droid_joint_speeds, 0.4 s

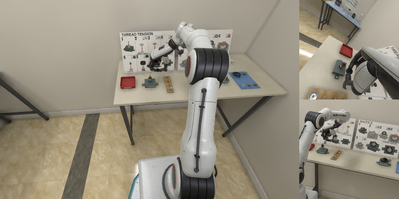R joints 11 35 69 11 91 -124, 705 9 114, 1 0 -100, 25 97 0, 9, tips 24 44 154, 25 85 156, 9 64 89, -14 60 80, -31 59 72. Torso joints 440. Camera 18 147 642, 64 -8 -77, -12 -99 0

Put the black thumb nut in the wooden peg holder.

[0.25, 0.15, 0.07, 0.12, -0.20, -0.07, 1.00, 0.000, 0.000, 0.000, 0.000, 0.000, 0.000, 0.000, 0.000, 0.000, 0.000, 0.000, 0.000, 0.000, 0.000, 0.000, 0.000]
